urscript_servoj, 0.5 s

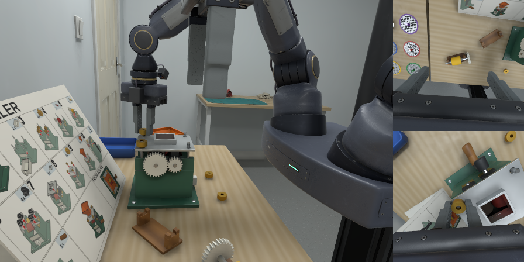R joints -39 54 -42 88 17 52 119, 519 -112 159, 0 0 -100, -87 50 0, 25. L joints -1 14 1 95 -21 73 8, 438 269 325, 0 0 -100, 0 -100 0, 110. Torso joints 529. Base. Camera 490 553 345, -16 -95 -27, -99 15 6
servoj([-0.6841, 0.9419, -0.7377, 1.5335, 0.2905, 0.9002, 2.0724]) # right
rq_move(197) # right
servoj([-0.0176, 0.2411, 0.0177, 1.6545, -0.3701, 1.2788, 0.1480]) # left
rq_move(0) # left
set_torso([0.529])
set_base([0.000, 0.000, 0.0000])

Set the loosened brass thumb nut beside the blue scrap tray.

servoj([-0.5278, 0.8532, -0.4716, 1.5379, 0.0028, 0.8719, 1.1882]) # right
rq_move(228) # right
